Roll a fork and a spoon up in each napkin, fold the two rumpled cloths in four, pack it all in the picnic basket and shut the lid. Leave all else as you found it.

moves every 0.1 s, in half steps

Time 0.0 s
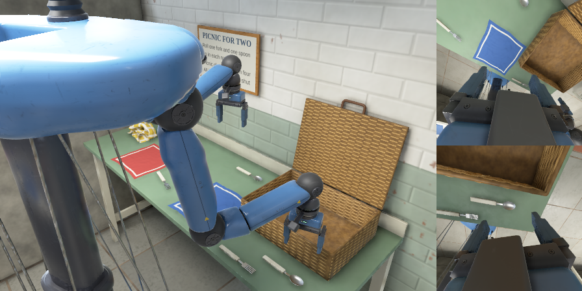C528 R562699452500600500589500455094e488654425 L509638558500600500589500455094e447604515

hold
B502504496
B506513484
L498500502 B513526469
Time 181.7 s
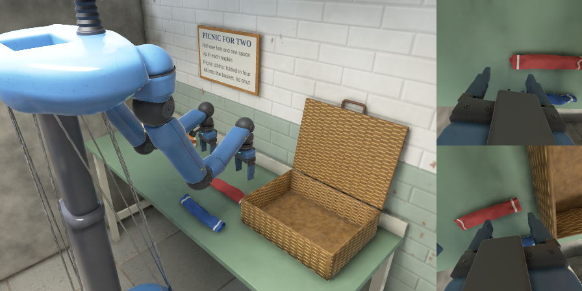C528 R523702564500600500556500417078e478662501 L481702610500600500556500417078e416663569

R500496500500476500500 L500494502500476500500
R500496500500484500500 L500496502500484500500
R500496500500492500503 L500498500500490500500
R500498500500496500500
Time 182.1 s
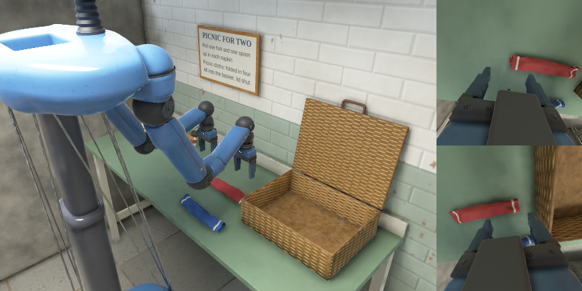C528 R523701564500600500566500425078e478662501 L481701611500600500566500425078e416663569

hold
hold
R500500500500500500503
hold
hold
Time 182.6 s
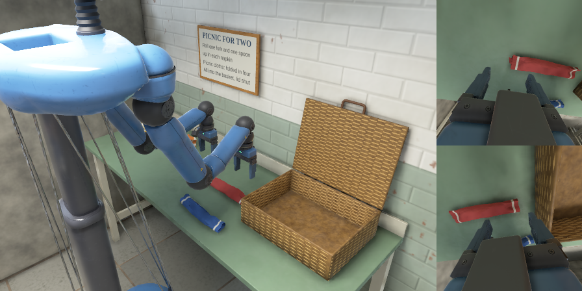C528 R523701564500600500567500426081e478662501 L481701611500600500567500426078e416663569

B500502500
B500507500
L498498502 B500513500
B501520500
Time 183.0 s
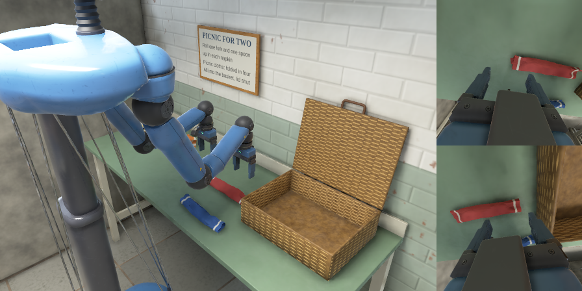C528 R522701565500600501567500426081e476662503 L480701612500600500567500426078e414663571

B502526501
B502533501
B502538501
B502543500
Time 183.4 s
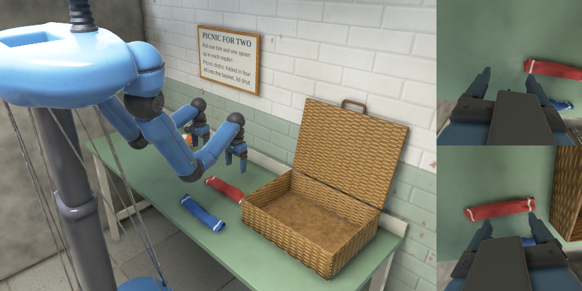C528 R512701578500600500567500426081e467662514 L470701624500600500567500426078e405663582

B502547500
B502552500
B502556501
B503559501
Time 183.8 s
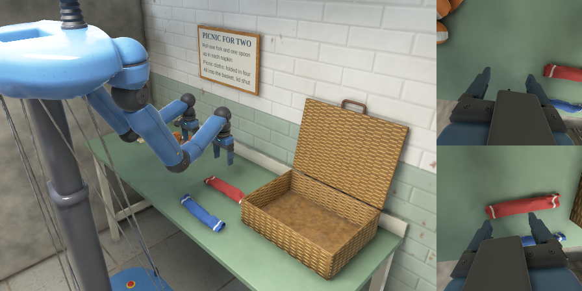C528 R498701595500600501567500426081e453662532 L456701642500600500567500426078e391663600

B503560501
B503562501
B503563501
B503564500
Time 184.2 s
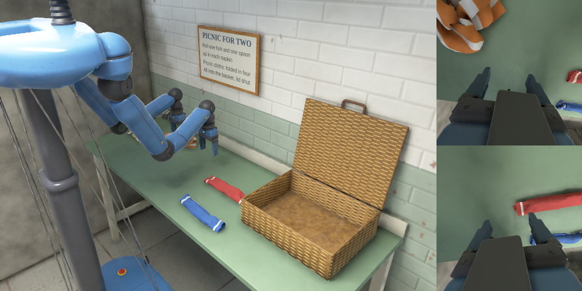C528 R480701618500600500567500426081e435662554 L438701664500600500567500426078e373663622

B503563500
B503562501
B503560501
R500500498 B502558501
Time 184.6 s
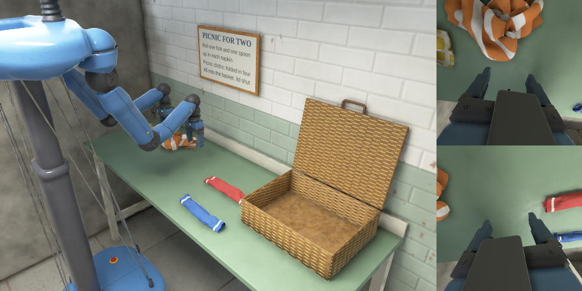C528 R462701640500600500567500426081e418662576 L420701686500600500567500426078e355663644

B502555501
B502550501
B503546501
B502541500
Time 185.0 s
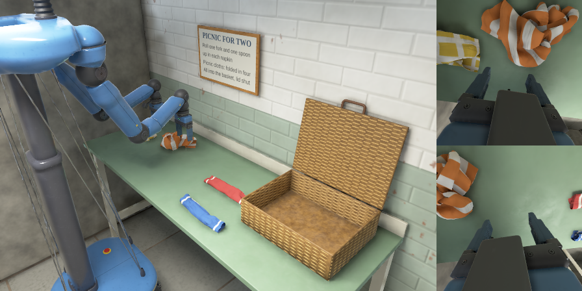C528 R448701656500600500568500426081e403662594 L406701702500600500568500426078e340663661

B502536500
B501530500
B501524501
B501518500
